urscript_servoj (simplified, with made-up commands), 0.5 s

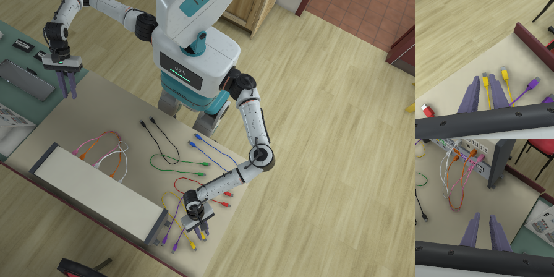R joints 111 87 -94 118 100 -75 -1, 445 -343 1029, 42 27 -87, 55 -84 0, 24. L joints 99 46 -122 81 70 -72 109, 575 440 840, 21 45 -87, 91 -41 0, 24. Torso joints 336. Base. Camera 710 347 2099, -38 -10 -92, -54 83 13
right: servoj([1.9423, 1.5268, -1.6323, 2.0622, 1.7484, -1.3129, -0.0208])
right: rq_move(208)
left: servoj([1.7225, 0.7968, -2.1313, 1.4194, 1.2153, -1.2630, 1.8963])
left: rq_move(208)
set_torso([0.336])
set_base([0.000, 0.000, 0.0000])

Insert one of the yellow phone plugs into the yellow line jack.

right: servoj([1.9416, 1.5255, -1.6327, 2.0607, 1.7485, -1.3124, -0.0211])
left: servoj([1.6788, 0.7743, -2.1275, 1.3872, 1.2039, -1.2443, 1.9271])
set_base([0.000, 0.000, -0.0001])
